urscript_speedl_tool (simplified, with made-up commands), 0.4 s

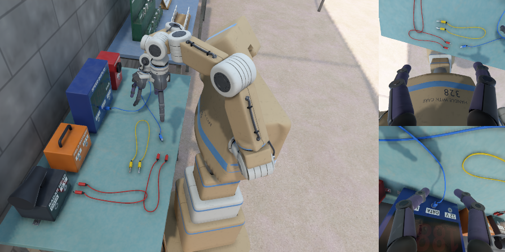R -207 931 1094, -32 94 -12, 34 0 -94, 52, tips 0 -35 150, 0 34 151. L -55 669 765, 0 100 0, -21 0 98, 126, tips 0 75 146, 0 -74 147. Base. Camera 1037, 6 71 70, 100 -8 0

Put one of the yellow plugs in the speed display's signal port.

right: speedl(in_tool([0.000, 0.000, 0.000, 0.00, 0.00, 0.00]), a=5)
right: rq_move(0)
right: set_thumb([0.000, -0.059, -0.011])
right: set_index([0.000, 0.053, -0.010])
left: speedl(in_tool([0.000, 0.000, 0.000, 0.00, 0.00, 0.00]), a=5)
left: rq_move(0)
left: set_thumb([0.000, 0.000, 0.000])
left: set_index([0.000, 0.000, 0.000])
set_base([0.000, 0.000, 0.000])
